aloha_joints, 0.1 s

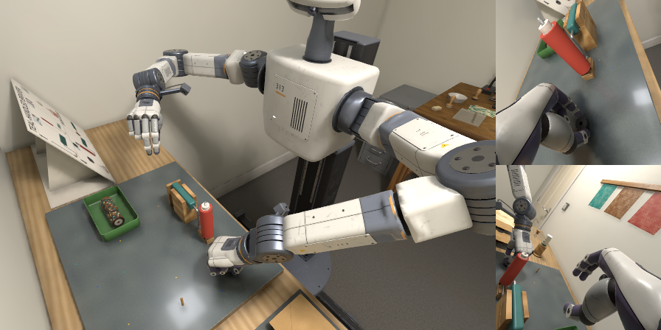R joints 70 69 -66 122 104 -28 -17, 501 -121 230, 29 50 -82, 41 71 57, 46, tips 15 16 125, 24 77 126, 7 77 126, -10 40 66, -22 39 59. L joints -64 131 37 113 115 -19 -27, 482 170 33, 0 0 -100, -42 91 0, 8, tips 15 -31 124, 16 -63 125, 7 -44 70, -10 -41 62, -21 -39 56. Torso joints 643. Base. Camera 705 472 647, -52 -59 -62, -77 64 4
[-1.110, 2.289, 0.651, 1.976, 2.007, -0.325, -0.478, 0.08, 0.015, -0.031, 0.124, 0.016, -0.063, 0.125, 0.007, -0.044, 0.070, -0.010, -0.041, 0.062, -0.021, -0.039, 0.056, 1.225, 1.201, -1.149, 2.136, 1.811, -0.483, -0.303, 0.48, 0.015, 0.016, 0.125, 0.024, 0.077, 0.126, 0.007, 0.077, 0.126, -0.010, 0.040, 0.066, -0.022, 0.039, 0.059, 0.643, 0.000, 0.000, 0.000]

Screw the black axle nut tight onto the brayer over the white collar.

[-1.112, 2.290, 0.650, 1.975, 2.007, -0.326, -0.479, 0.00, 0.016, -0.043, 0.121, 0.017, -0.052, 0.121, 0.007, -0.044, 0.067, -0.010, -0.041, 0.059, -0.020, -0.040, 0.054, 1.226, 1.200, -1.150, 2.135, 1.810, -0.483, -0.303, 0.48, 0.015, 0.016, 0.125, 0.024, 0.077, 0.126, 0.007, 0.077, 0.126, -0.010, 0.041, 0.065, -0.021, 0.039, 0.058, 0.643, 0.000, 0.000, 0.000]
